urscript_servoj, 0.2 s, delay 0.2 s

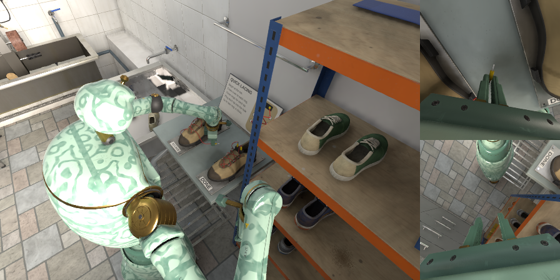R joints 124 96 -91 132 -126 151 -154, 236 -423 288, -12 12 -99, 71 71 -1, 34. L joints 71 20 -77 76 100 -104 -133, 515 77 46, 1 -1 -100, -63 -78 0, 7. Torso joints 337. Base. Camera 29 -574 974, 39 54 -74, 80 -60 -2
servoj([2.1688, 1.6746, -1.5843, 2.3083, -2.2049, 2.6356, -2.6941]) # right
rq_move(176) # right
servoj([1.2446, 0.3574, -1.3441, 1.3276, 1.7539, -1.8190, -2.3218]) # left
rq_move(239) # left
set_torso([0.337])
set_base([0.000, 0.000, 0.0000])

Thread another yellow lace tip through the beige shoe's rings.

servoj([2.1708, 1.6740, -1.5873, 2.3072, -2.1954, 2.6284, -2.6903]) # right
servoj([1.3597, 0.4357, -1.2996, 1.5690, 1.8736, -1.8947, -2.1657]) # left
rq_move(255) # left
set_base([0.000, 0.000, 0.0002])
